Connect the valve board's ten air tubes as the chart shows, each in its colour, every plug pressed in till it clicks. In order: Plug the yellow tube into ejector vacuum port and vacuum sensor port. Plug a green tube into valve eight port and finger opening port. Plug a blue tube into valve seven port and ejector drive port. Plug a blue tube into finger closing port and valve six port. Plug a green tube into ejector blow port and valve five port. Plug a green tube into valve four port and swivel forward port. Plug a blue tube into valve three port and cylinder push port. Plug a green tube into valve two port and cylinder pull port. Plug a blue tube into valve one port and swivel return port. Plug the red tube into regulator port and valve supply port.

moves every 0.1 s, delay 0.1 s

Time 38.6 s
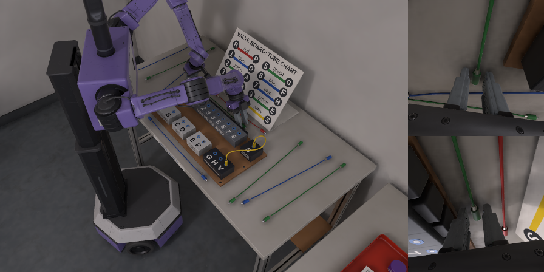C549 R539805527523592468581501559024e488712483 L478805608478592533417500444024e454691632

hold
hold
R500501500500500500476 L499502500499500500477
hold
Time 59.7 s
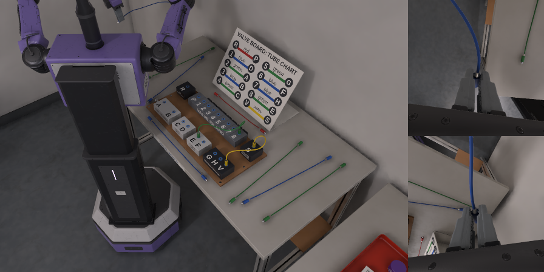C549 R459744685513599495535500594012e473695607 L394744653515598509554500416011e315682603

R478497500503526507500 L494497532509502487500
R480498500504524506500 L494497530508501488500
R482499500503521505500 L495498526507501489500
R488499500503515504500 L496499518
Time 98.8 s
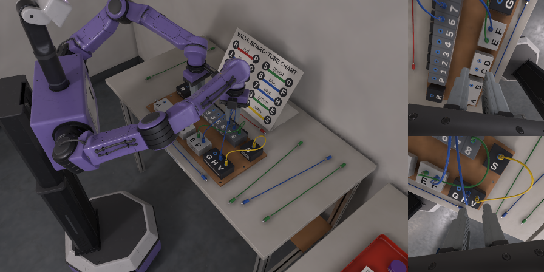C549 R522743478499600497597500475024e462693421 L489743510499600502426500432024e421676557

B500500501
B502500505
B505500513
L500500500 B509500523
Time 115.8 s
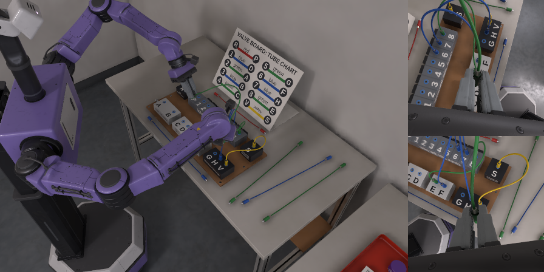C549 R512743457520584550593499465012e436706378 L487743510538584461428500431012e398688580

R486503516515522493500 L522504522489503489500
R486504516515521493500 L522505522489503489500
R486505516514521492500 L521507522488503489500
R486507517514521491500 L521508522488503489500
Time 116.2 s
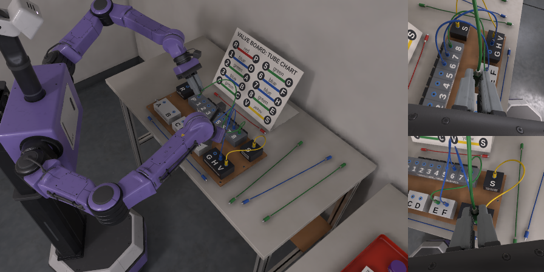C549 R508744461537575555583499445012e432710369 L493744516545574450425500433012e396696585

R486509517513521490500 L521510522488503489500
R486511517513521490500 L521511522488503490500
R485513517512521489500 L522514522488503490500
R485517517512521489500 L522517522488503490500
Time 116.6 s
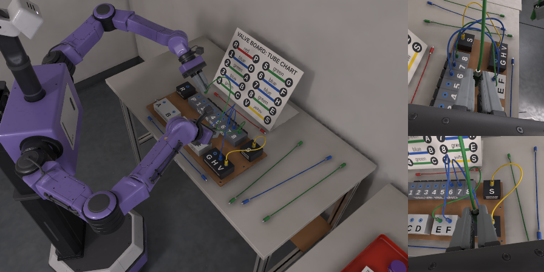C549 R505747466556563553569499428012e430712365 L499747522550563440423500436012e395705589

R485522517511521488500 L522523522488503490500
R486528517510521487500 L521530522488503490500
R488539516509519488500 L519543521489502491500
R490551515508517488500 L517555518490502491500
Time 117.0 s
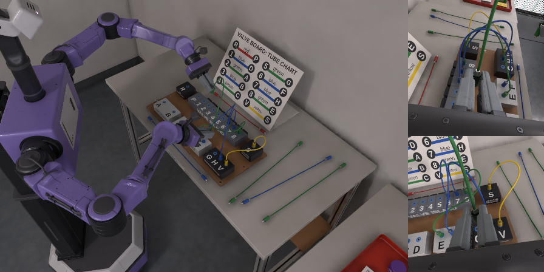C549 R501756471574551545553499415012e432718368 L506755528553550431421499439012e397717589

R494561513507514490500 L515565512492501493500
R499566511505511492500 L514569506494501494500
R506564511504509493500 L515566498496501496500
R512557511502507495500e505539526 L516559492497500497500
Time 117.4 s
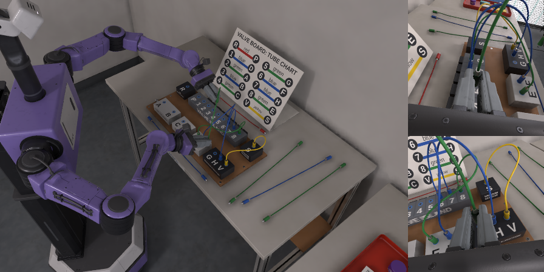C549 R500774475583541537541500409012e435730375 L510774531555541427420500440012e400731586

R516544511 L516546486498500498500
R518531510501503498500 L515532484
R514518507 L511518486499500499500
R509509504 L506509491
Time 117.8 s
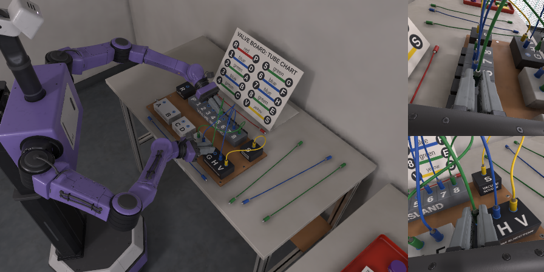C549 R505785478586539534537500407012e436738382 L515786527555538426420500440012e405739579

hold
hold
hold
hold
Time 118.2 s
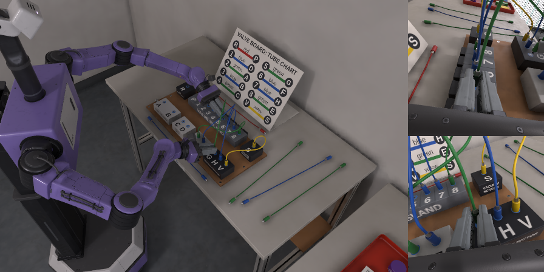C549 R506786478586538534537500407012e436739383 L516787526555538426420500440012e406740578

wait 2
R501500500499500500500 L501501500499500499500e498508498
L502502500497500498500
R502502500 L502504500
R501504500 L502505500
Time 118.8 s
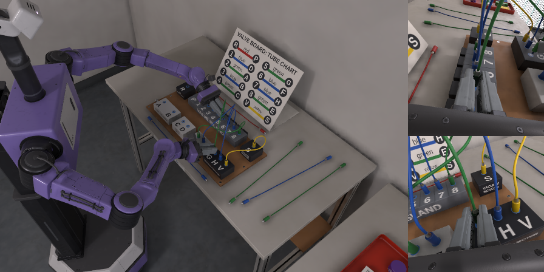C549 R506786478586538534537500407012e436739383 L516787526556537425420500440012e406743577

R501505500 L501506500
R500506500 L500506500
R500507500500499500500 L500507500
R499508500 L499509500
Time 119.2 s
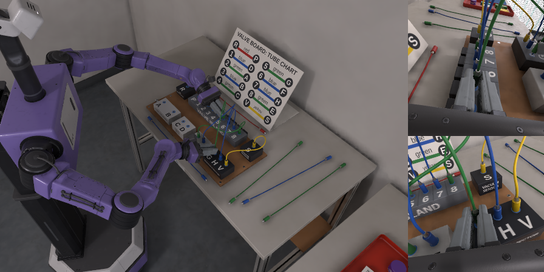C549 R506788478586539534537500407012e436739383 L516788526556535425420500440012e406744576

R500511500 L499512500
R500513500 L500515500
R500516500 L500518500
R500518500 L500519500
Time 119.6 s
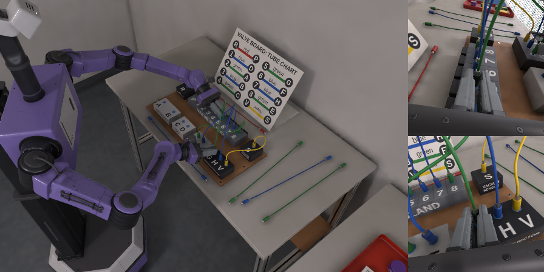C549 R506789478586537535537499407012e436741384 L516789526557533425420501440012e406746575

R501518500499500503500 L500519499
R501517500
hold
hold
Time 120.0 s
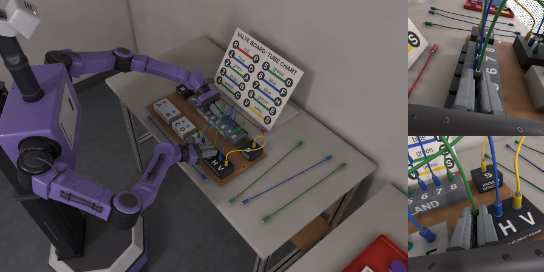C549 R506790478587536535537499407012e436742384 L516790526557532425420501440012e407747574

R500507500 L500508500
R500503500 L500503500
R500500500 L500500500
R500498500 L500498500
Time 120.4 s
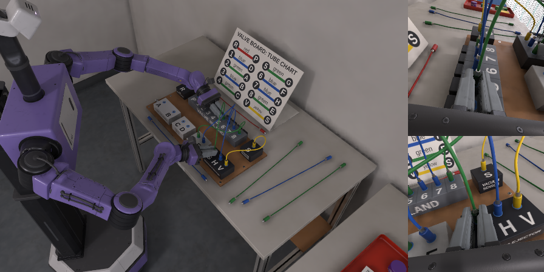C549 R506790478586537534537499407012e436741384 L516790526557533425420500440012e406746575

L500498500501500501500
hold
hold
hold
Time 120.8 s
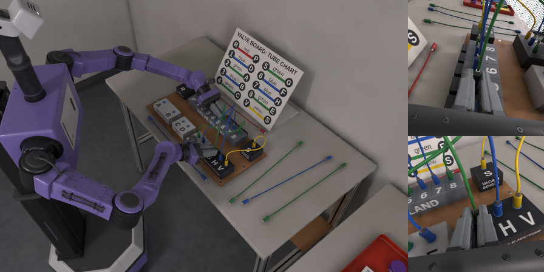C549 R506790478585539534538500407012e436740384 L516790526556535425420500440012e406745575

R500499500
R500500500500500499512
hold
hold
hold
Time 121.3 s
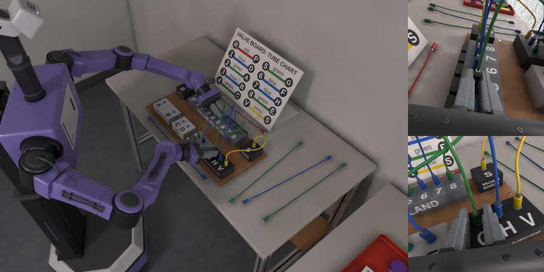C549 R506790478586539534538499407024e436740384 L516790526556535425420500440012e406745575

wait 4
L500499500
L500500500500500500500
hold
hold
hold
L500501500500500500510
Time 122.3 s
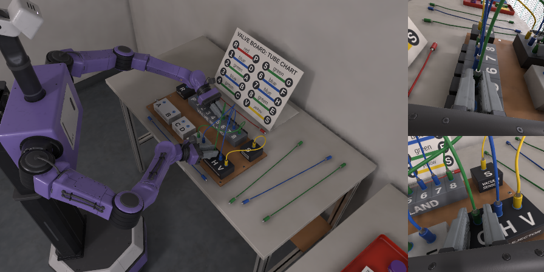C549 R506790478586539534538499407024e436740384 L516790526556535425420500440012e406745575

L500501500500500500506
hold
hold
hold
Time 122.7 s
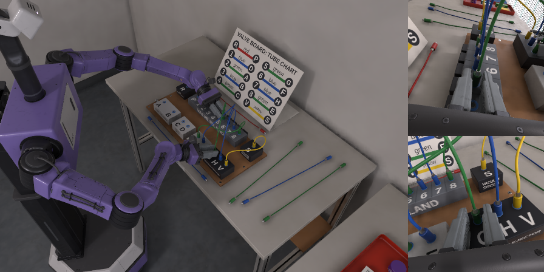C549 R506790478586539534538499407024e436740384 L517791526556535425420500440018e406745575

R500500500
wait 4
L501497498502500501500
L501494497504500502500
hold
hold
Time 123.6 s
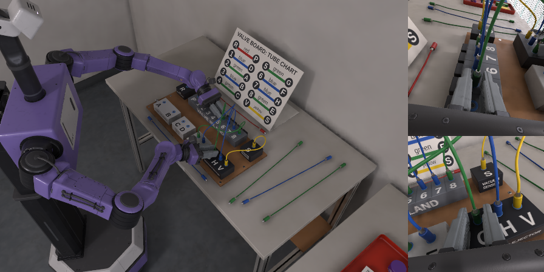C549 R506790478586539534538499407024e436740384 L517790526555537425420500440018e407743575

hold
hold
hold
L500500500500500500483
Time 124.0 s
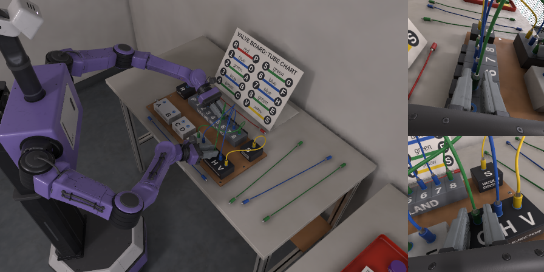C549 R506790478586539534538499407024e436740384 L517789525555539426420500440018e407743575

hold
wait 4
L500504499
L500509499500499501500
L500513499
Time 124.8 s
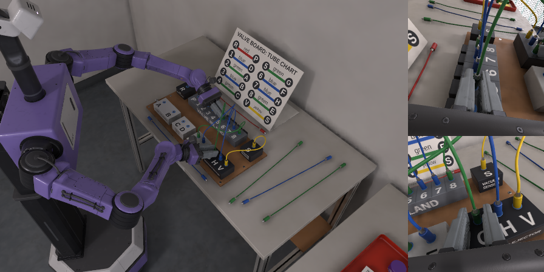C549 R506790478586538534538499407024e436740384 L517789526555538426420500440012e407743575

L500517499
L500518499
hold
hold
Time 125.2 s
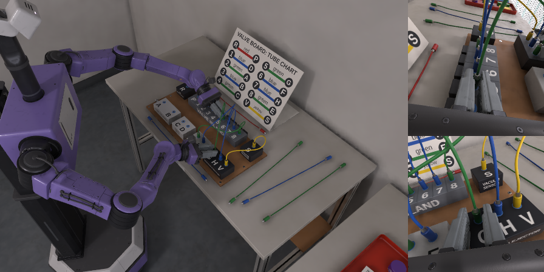C549 R505789478586538534538499407024e436740384 L517789526557536426421500439012e407744574

L500518498503501503500
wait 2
L500510499
L499503499
L499500500
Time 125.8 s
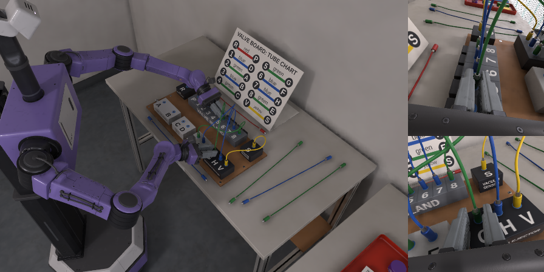C549 R505790478586538534538499407024e436740384 L517789526557537426420501439012e407744575

L499498500
hold
hold
hold
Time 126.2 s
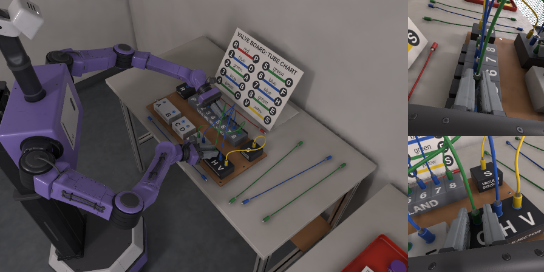C549 R506790478586539534537499407024e436740384 L517789525555539427420500440012e407743576

hold
L500499499
R499501500 L500500499500500500512
hold
hold
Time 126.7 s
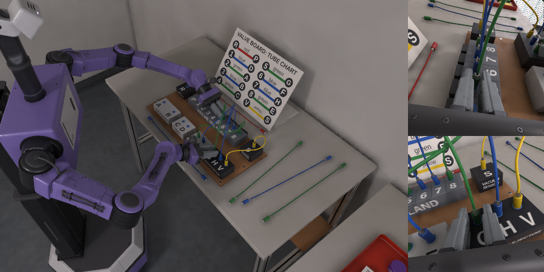C549 R506790478586539534537499407024e436740384 L517789525555540427420500440024e407743575

L500501500
R499500499 L499500501
R492495496499499501500 L495496507
R483488493499499502500 L489489514501500501500
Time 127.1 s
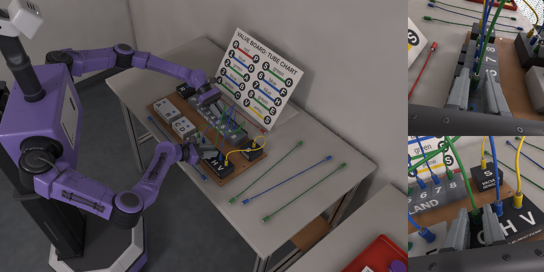C549 R506790478586539534538499407024e436740384 L517789526555540427420500440024e407743576

R476476491498498504500 L485476521503502502500
R472464491498497506500 L483464523505504504500
R475454493496495510500 L486454521509508506500
R479450496494493513500 L490451517512511508500
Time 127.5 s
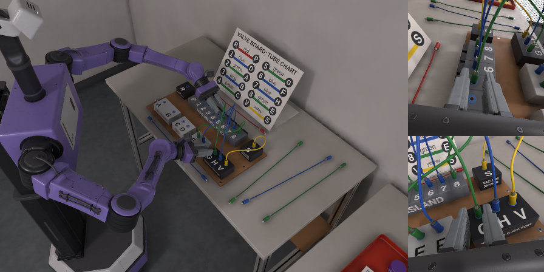C549 R499782476583544536540499408024e435734377 L512781532552544427418500442024e403736582

R482455499492491516500 L493456514516513510500
R483465502490490518500 L494465514518514511500
R482475503490490519500 L495476514519514511500
R481482503489490520500 L495483515520515510500
